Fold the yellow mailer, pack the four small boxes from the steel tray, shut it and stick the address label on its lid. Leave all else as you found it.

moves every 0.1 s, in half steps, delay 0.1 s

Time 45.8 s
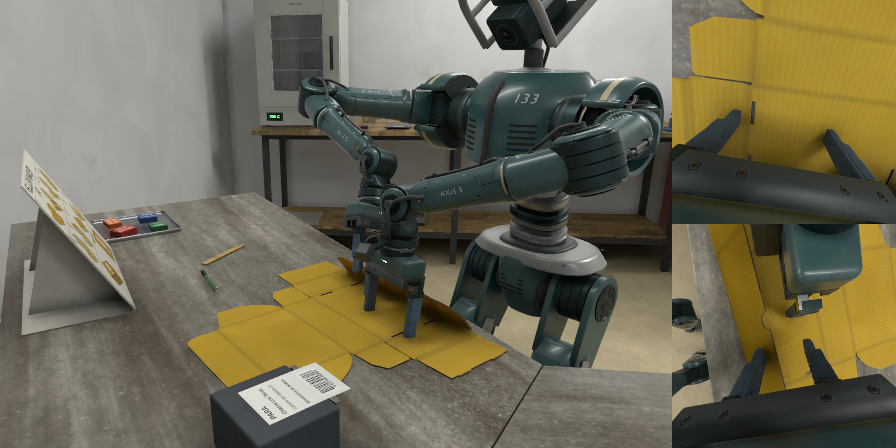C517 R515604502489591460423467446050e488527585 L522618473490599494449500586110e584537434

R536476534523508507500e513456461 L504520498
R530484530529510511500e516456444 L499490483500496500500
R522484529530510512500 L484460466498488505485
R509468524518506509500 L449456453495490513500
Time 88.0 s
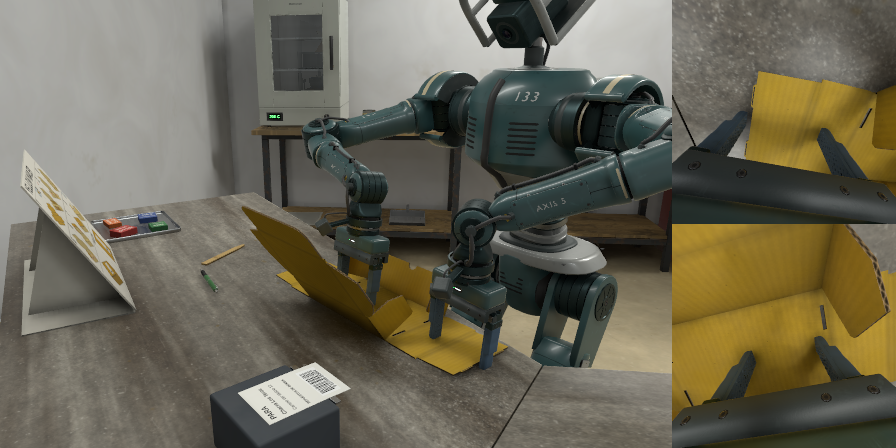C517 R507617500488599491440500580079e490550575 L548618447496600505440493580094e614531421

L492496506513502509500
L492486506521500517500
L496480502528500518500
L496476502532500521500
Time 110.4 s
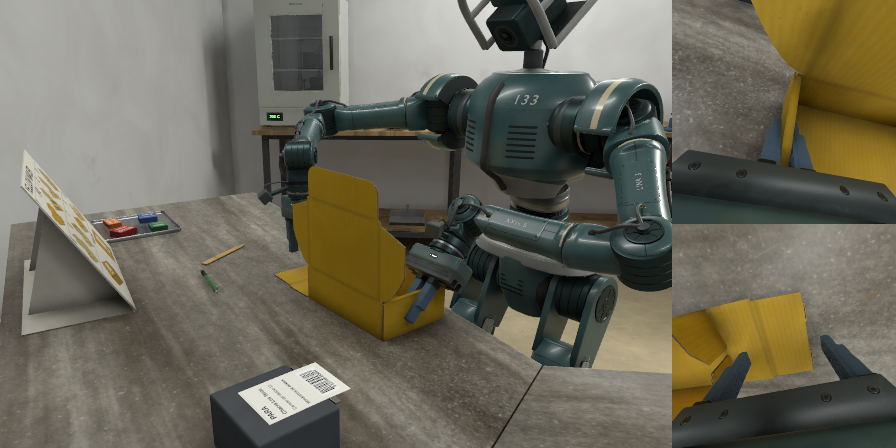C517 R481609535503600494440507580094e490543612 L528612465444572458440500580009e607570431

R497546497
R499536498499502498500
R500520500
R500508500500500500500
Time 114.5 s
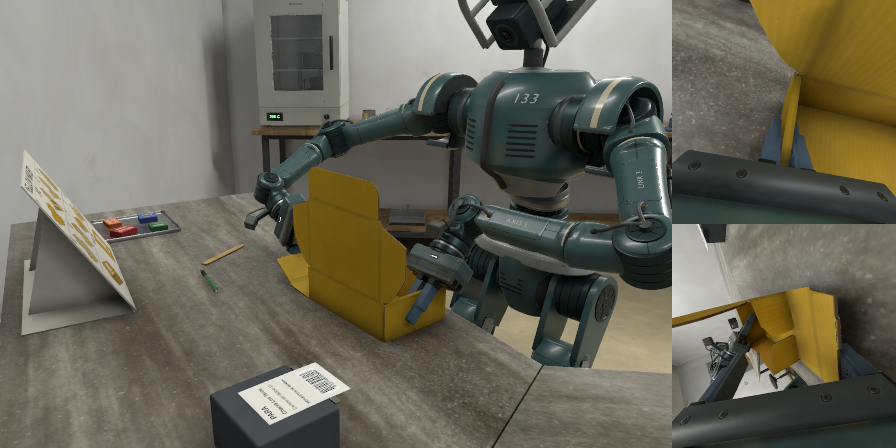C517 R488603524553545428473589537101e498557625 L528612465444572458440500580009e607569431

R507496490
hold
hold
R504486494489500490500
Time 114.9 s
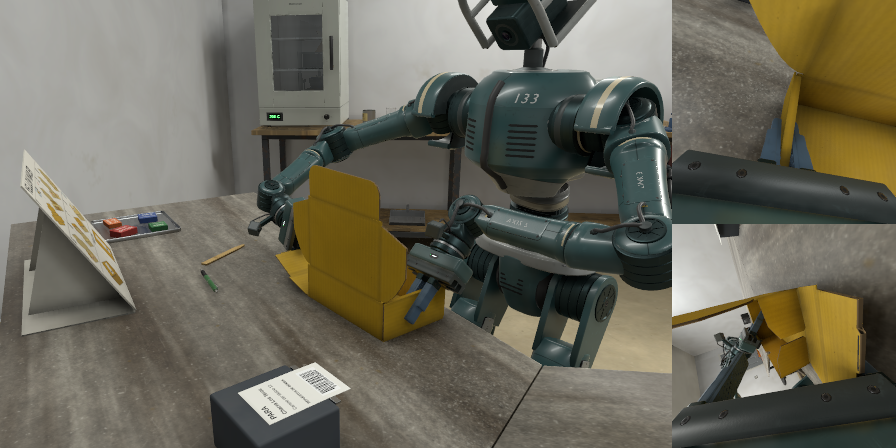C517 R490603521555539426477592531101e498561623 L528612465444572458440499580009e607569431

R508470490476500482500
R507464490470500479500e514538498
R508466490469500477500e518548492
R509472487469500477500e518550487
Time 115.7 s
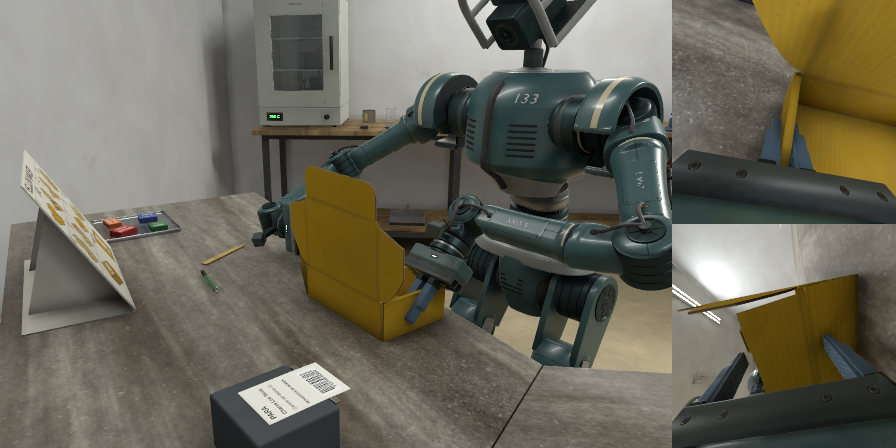C517 R494592517559493419504600494100e504576620 L528612465444572458440500580009e607569431

R509504487490500492479e515532480
R505510491e511520486
R504514494501498502487e507514490
R506514493511498510500e503504501
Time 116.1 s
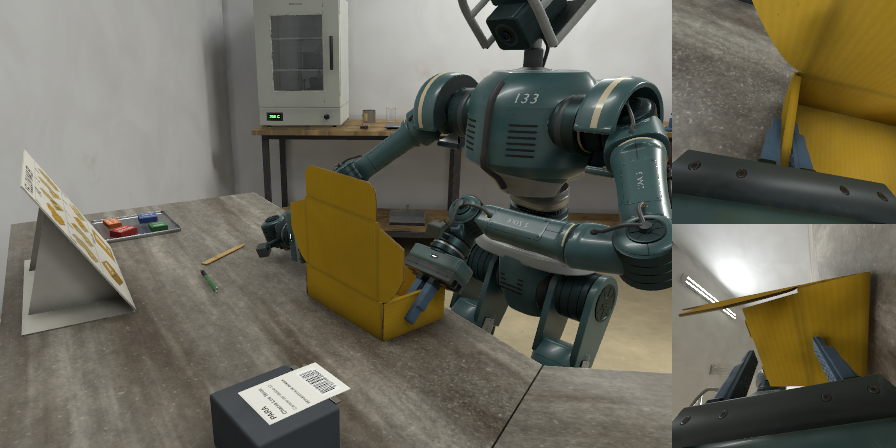C517 R496594514558485420509599488070e508583616 L528612465444572458440499580009e607569431

R507512490523500516493e498492510
R509512491527500520500e495486513
R507512492527500520495e493486510
R507512490527502520500
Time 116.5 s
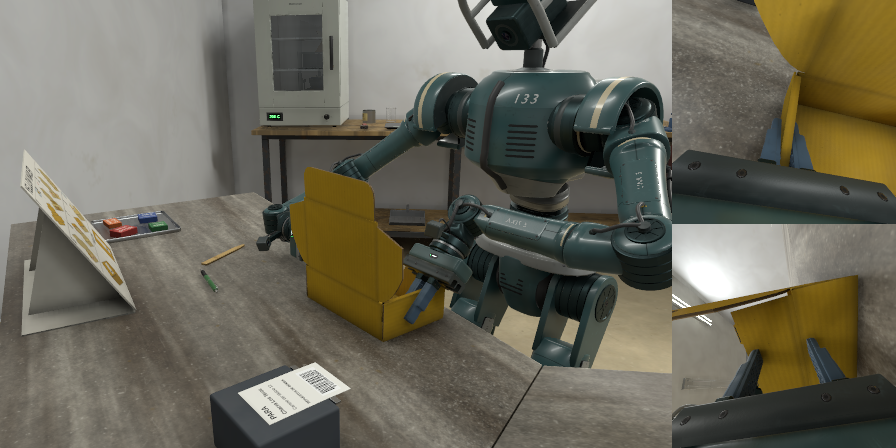C517 R497596513559505420497600503056e507582617 L528612465444572458440500580009e607569431

R507510490526502523500
R507512492523502525500
R508514494521502526497
R508514494522502527500
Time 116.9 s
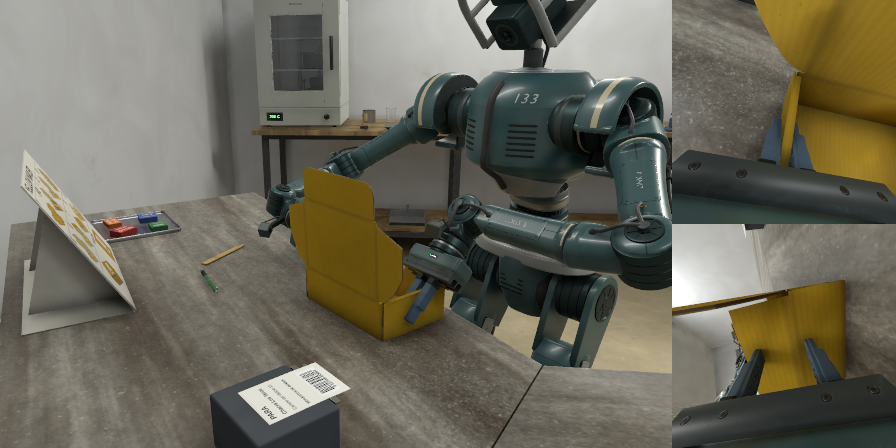C517 R497598512555529422480596521052e505577619 L528612465445572458440500580009e607569431

R508512494522502527500
R506510495522502527500
R506512495520502528500
R506512493520504528500
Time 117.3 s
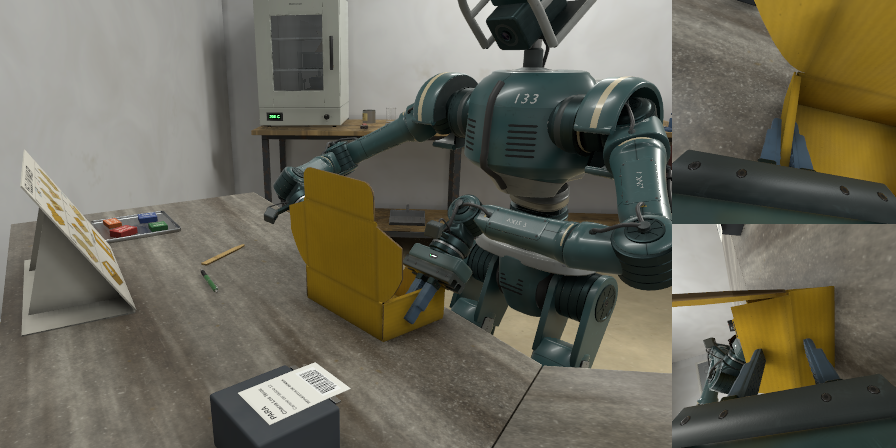C517 R498599511545552427461585536052e501570621 L528612465444572458440500580009e607569431

R504514494520504528497
R504512494518506529500
R501512493516508530500
R501512493515506528500
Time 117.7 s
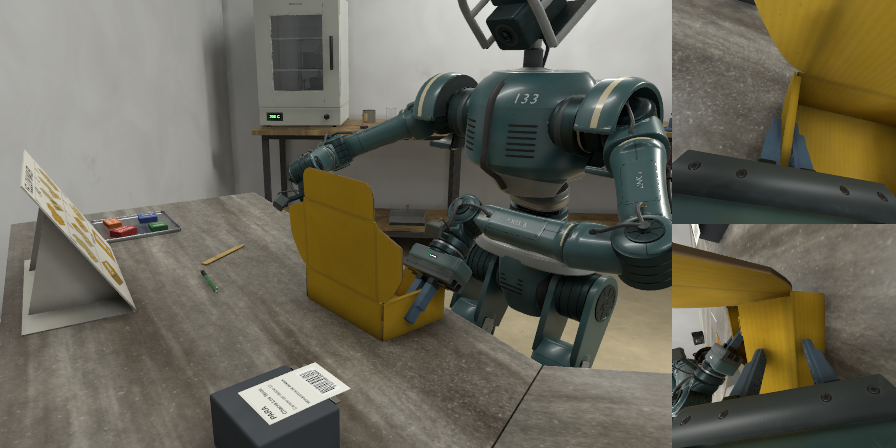C517 R499601509528569434446569549050e498566620 L528612465444572458440500580009e607569431

R501512493517506527500
R501510493518508529500
R499510494515508528500e486488475
R498506496508504518500
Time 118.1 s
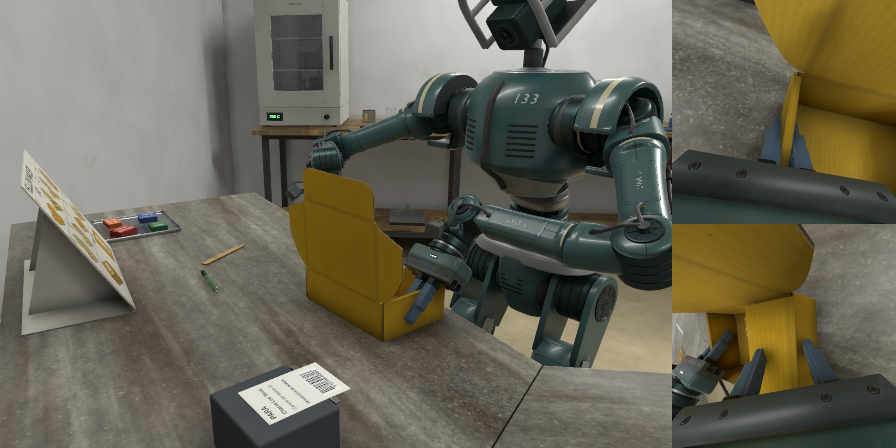C517 R499602508508581442436549559049e496563616 L528612465445572458439500580009e607569431

R499504498
R499504498
hold
R499504498503502501500
R497510497508506512500
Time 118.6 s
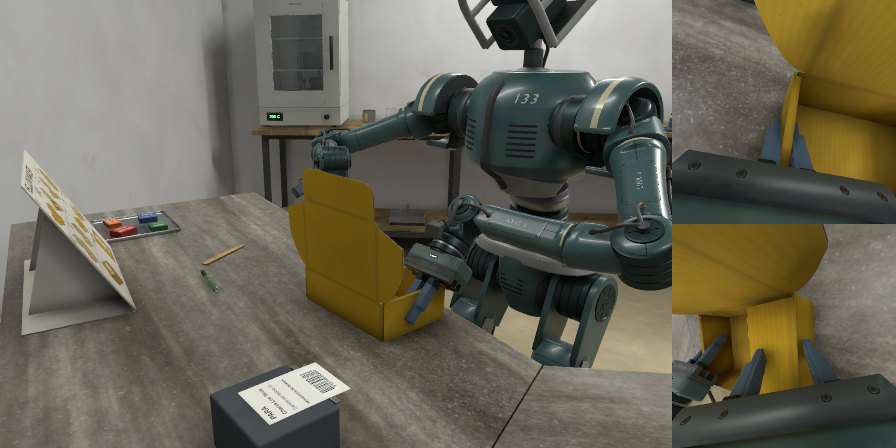C517 R499602508504583444434544561049e495562614 L528612465445572458439500579009e607569431

R493514494513510523500
R490512492515514528500
R490510493516516530500
R490510493513514529500
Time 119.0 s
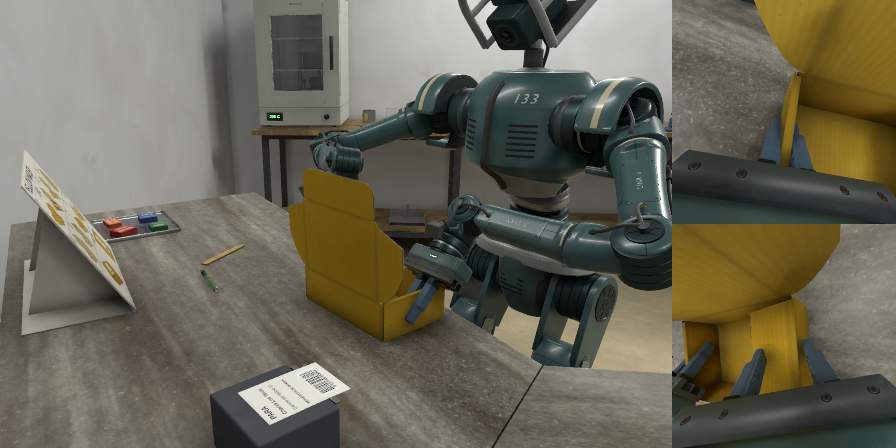C517 R498604507488586451433530569049e494563608 L528612465445572458439500579009e607569431

R489512494513514529487
R485518496513516529500
R482528499513516527478
R486536502502510523500
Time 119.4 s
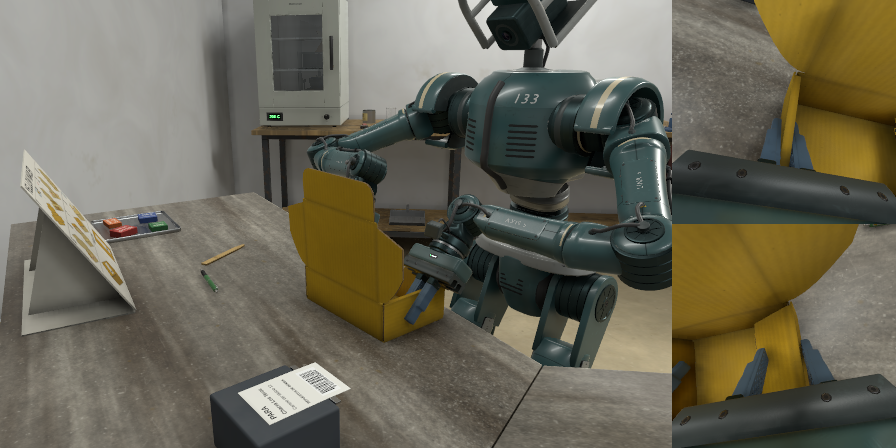C517 R496606506464585463438507578041e493565598 L528612465445572458439500579009e607569431

R492540502493502519490
R494528505490500516490
R495516509491500513476
R495516509494502507500
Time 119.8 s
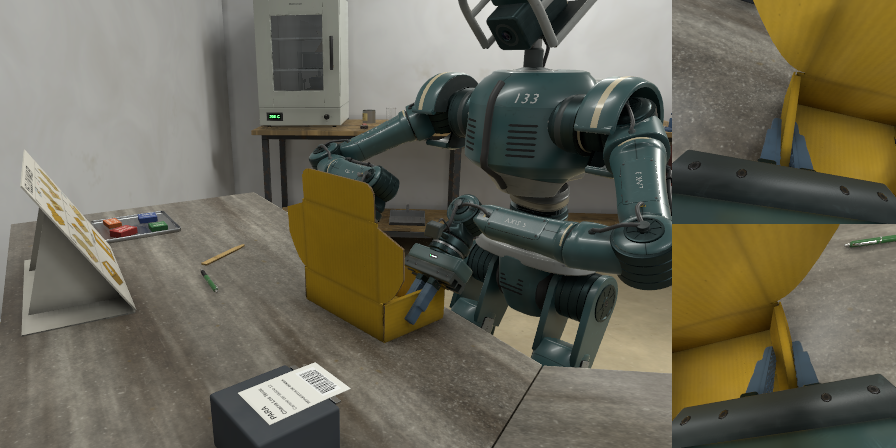C517 R493610507449577462440500580023e494568598 L528612465445572457439500579009e607569431

R497516508
R496514506
R497512508
R495510509507502501500
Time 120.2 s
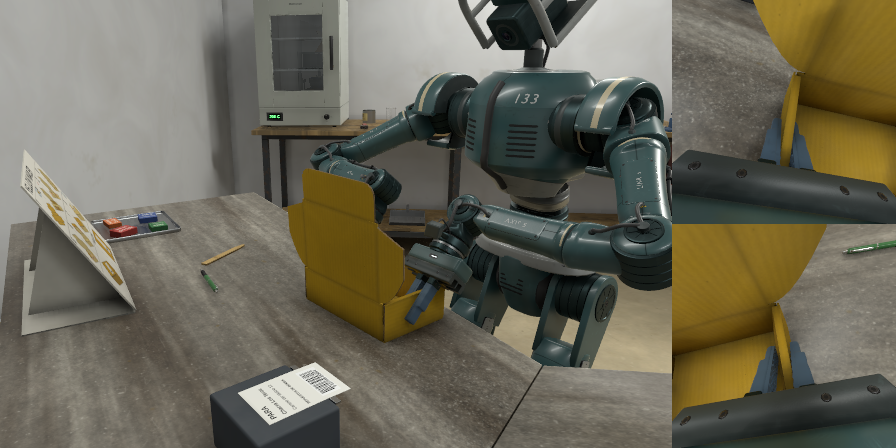C517 R493610507447573458440503580018e495569600 L528612465445572457439500579009e607569431

R495506509
hold
hold
R495508504
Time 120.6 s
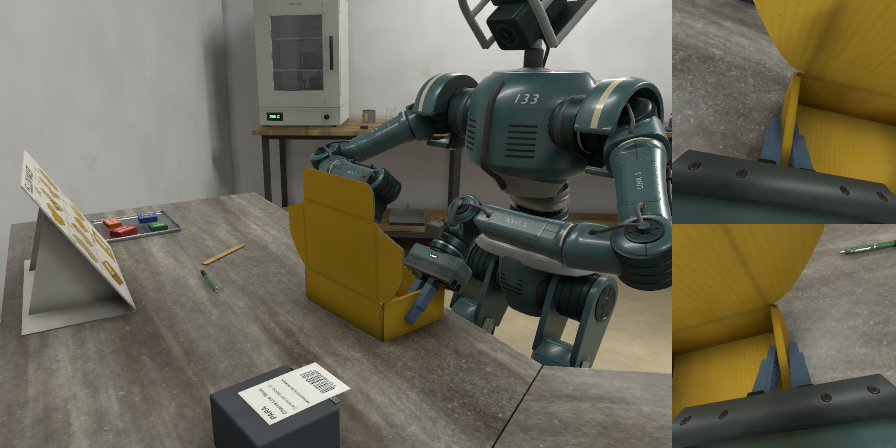C517 R493609508446573458440502580013e495569601 L528612465445572458439500580009e607569431

hold
hold
R498514501502500499497
R496520502500500500500
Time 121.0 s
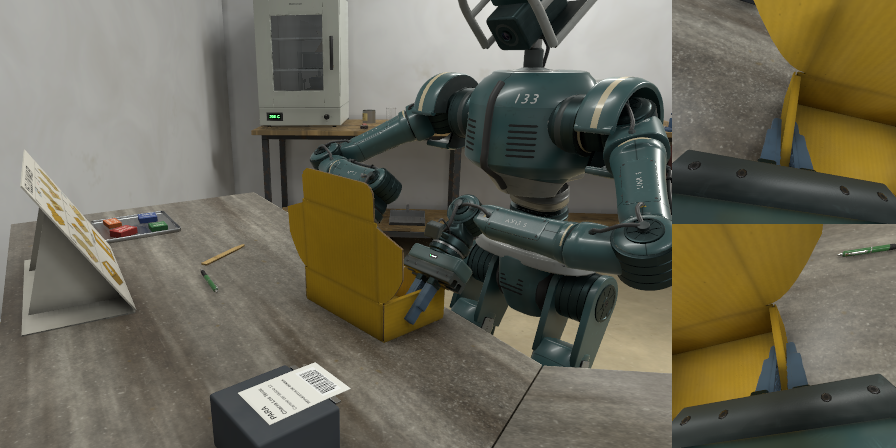C517 R493609508445573459440500580009e495569601 L528612465445572458439500580009e607569431

R496528502499500503500e502504504
R497534503499502503508
R497540503499502503500
R495534504500502500500
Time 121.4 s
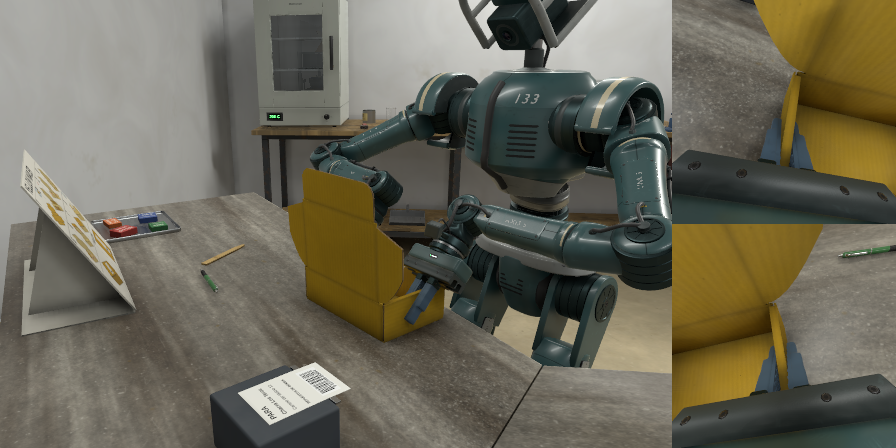C517 R493611508443571458440500580010e495569601 L528612465445572458439500580009e607569431

R495528504500502500500
hold
hold
hold
R495530504
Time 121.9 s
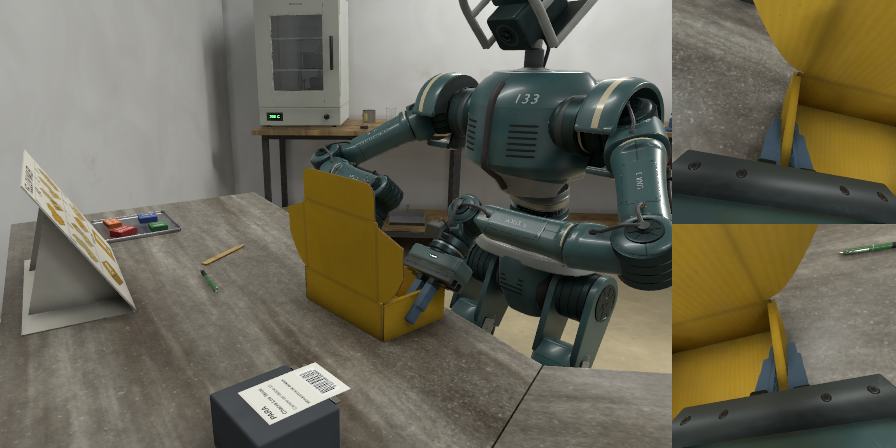C517 R493612508443571457440500580010e495570601 L528612465445572458439500579009e607569431

hold
R495532504
hold
R495532504500502500520
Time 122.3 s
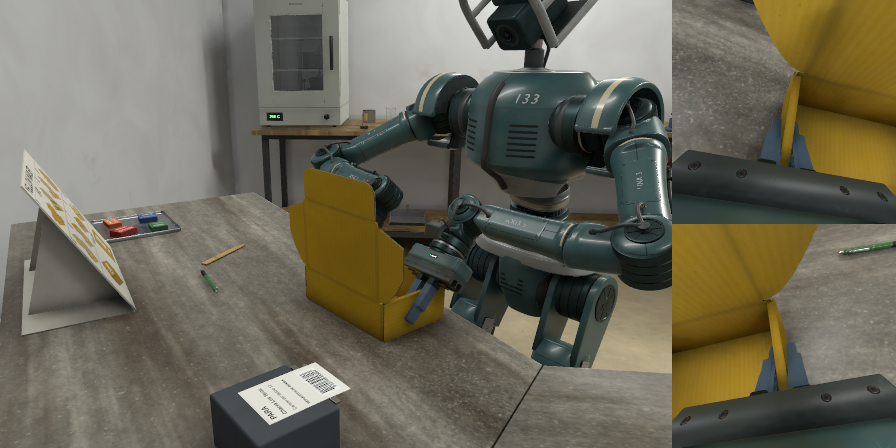C517 R493612508443571458440500580010e495570601 L528612465445572458439500579009e607569431

hold
hold
hold
R493528503500502504507
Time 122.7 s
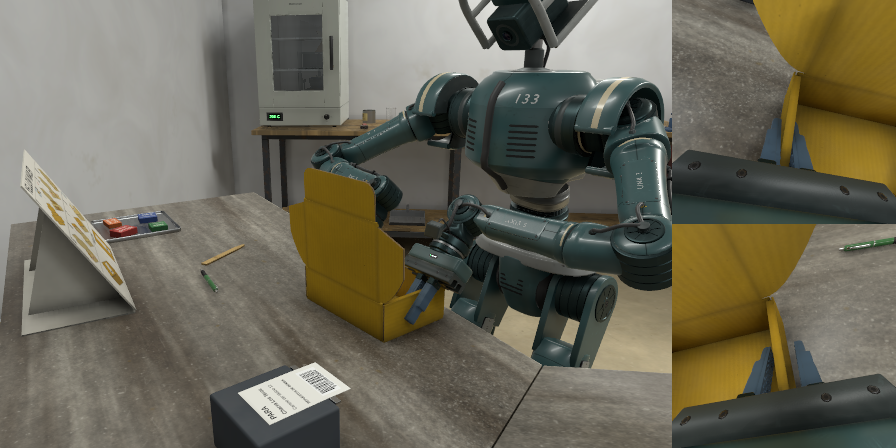C517 R493613509445572458441501580030e495570601 L528612465445572458439500579009e607569431

R488528508504508509500
R484526512509514514506
R480526514509516515500
R480526514509516514500
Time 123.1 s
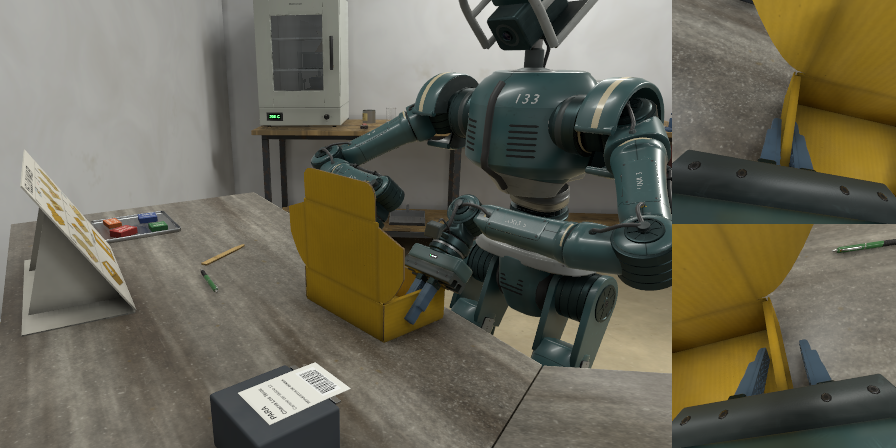C517 R492613510441572464444495583043e495570599 L528612465445572458439500579009e607569431

R483526510507512510500
hold
R487526501
hold
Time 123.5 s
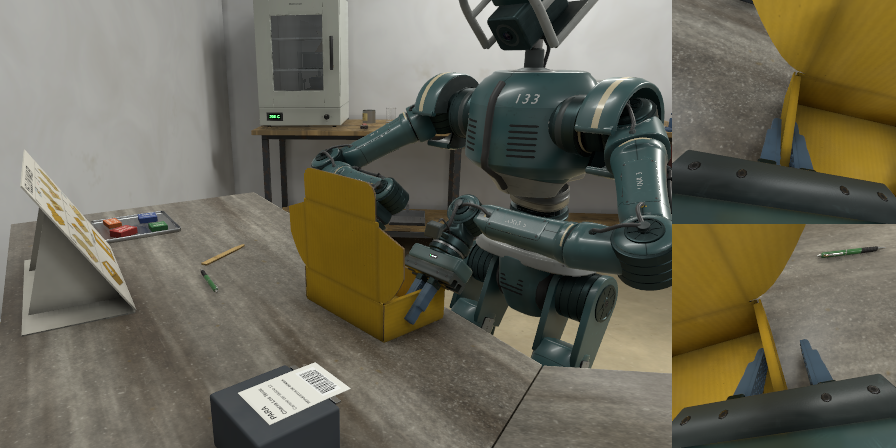C517 R491613511436572472450489586043e496571595 L528612465445572458439500579009e607569431

hold
R493520494493496503489
R499514489488488499477
R505508487485484496500
R508504488487484495500
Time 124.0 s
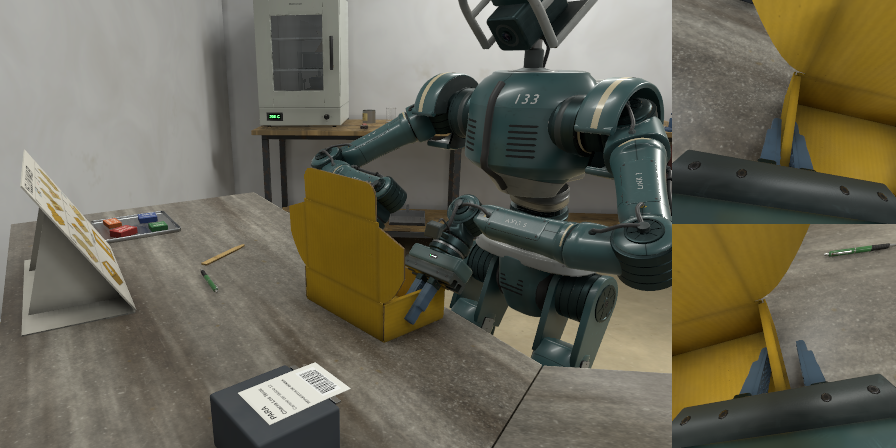C517 R492612510440572465445495584029e495571598 L528612465445572458439500579009e607569431

R505504491490490498500
hold
hold
hold
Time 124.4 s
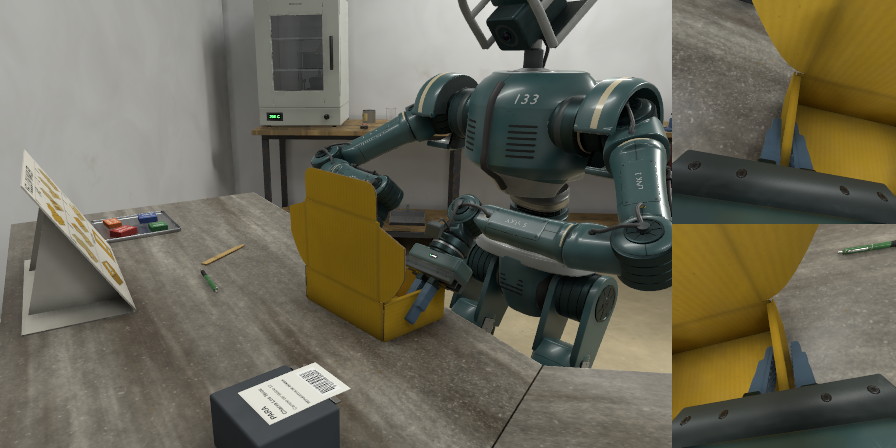C517 R492612508443571458441500581020e495571601 L528612465445572458439500579009e607569431

R498490496503498497510
R498474492506496493521
R498464492507496492500e486472489
R496460502507498492511
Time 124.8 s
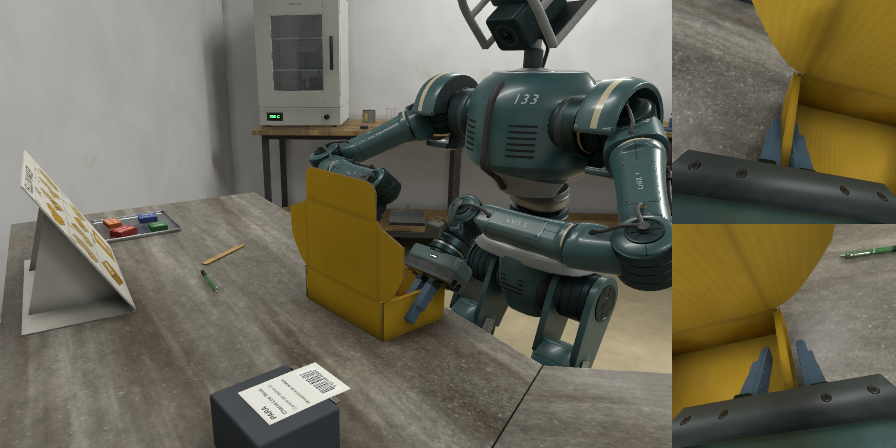C517 R492608507446574459440500580038e495569600 L528612465444572458440500580009e607569431

R489450514511500486500
R481444524517500479500
R473450537517500479500
R465462547514500483500
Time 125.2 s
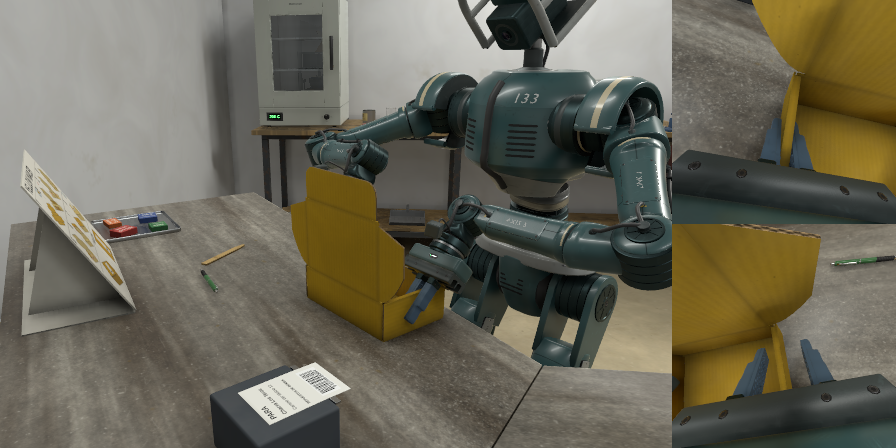C517 R489597511456583467439500579044e491561600 L528612465444572458440500580009e607569431

R457474555510500484500
R454478559509500487496 L498502501
R453480559509500487500 L498484501
R454482552510500489500 L497464499
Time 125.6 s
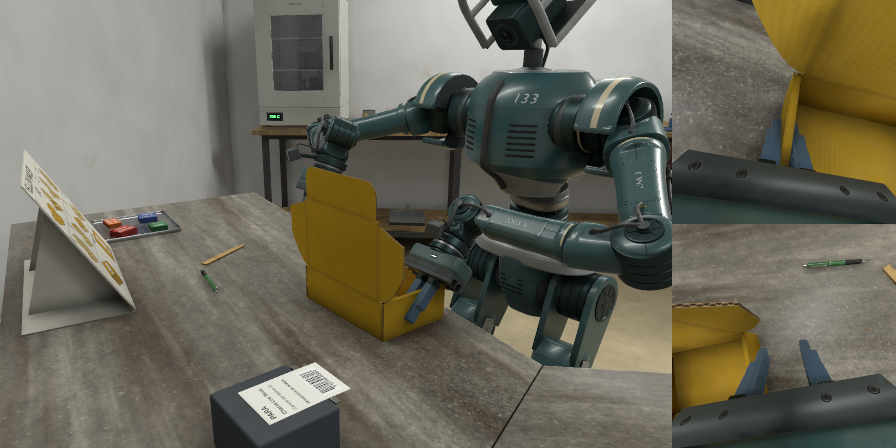C517 R480591523466590474439500580040e491554610 L528612465444571458440500580009e607569431

R459488517507506492500e496482502 L485468487500504500500
R467498482503510497500 L475488474500506500500e501476488
R480502476500508500500 L467500467501506502500
L469500470501506502500
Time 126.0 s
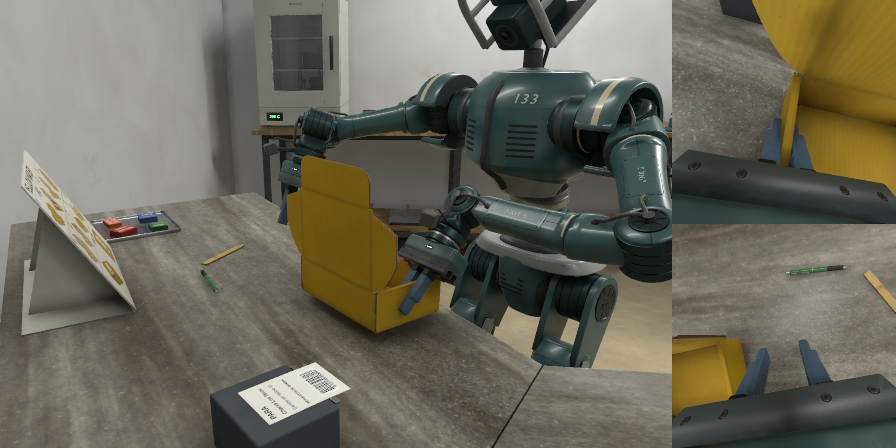C517 R472589525470593479443500582040e491550612 L524607461443571459442500582009e606566429

L482498484
hold
hold
hold
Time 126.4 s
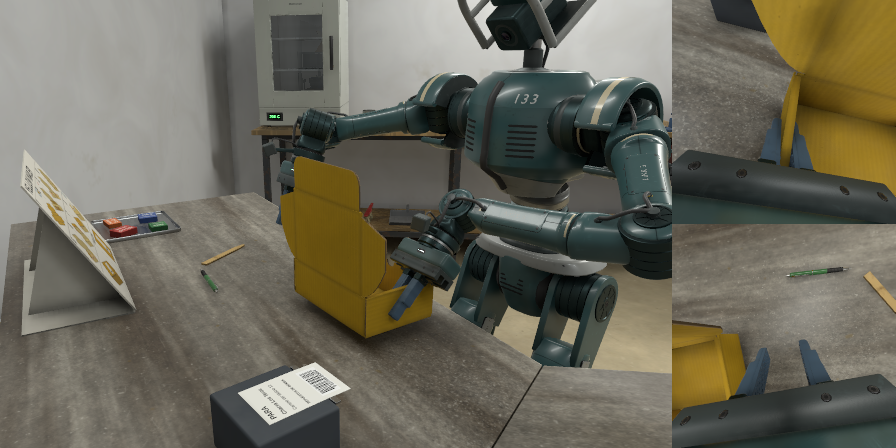C517 R472589525469593478443500582040e491551611 L520607458441570460444500583009e607564429

R500500500
B500498502
L500500500 B500494505
B500489508
B500485511
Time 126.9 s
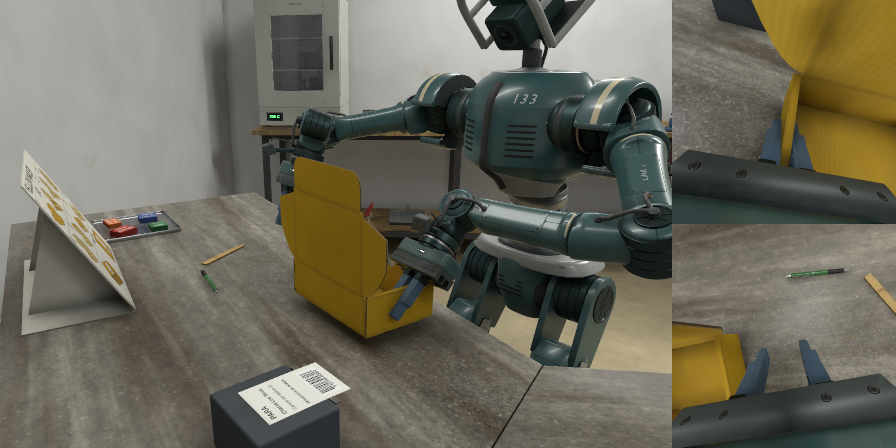C517 R471589525469593478443500582040e490551611 L521607458442571460443500582009e607564429

B500481514
B500477516
B500474519
B500471522
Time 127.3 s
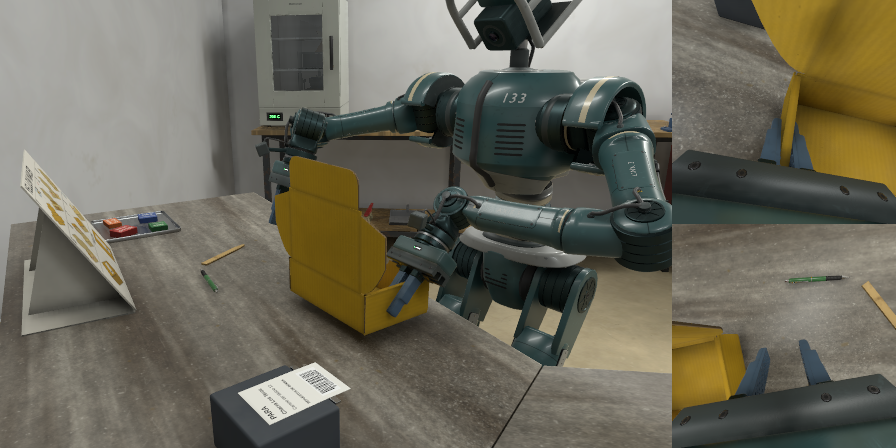C517 R467589526470593477439500579040e483551613 L520607462444571457439500580009e608564436

B500468524
B501466525
B501465526
B501463528
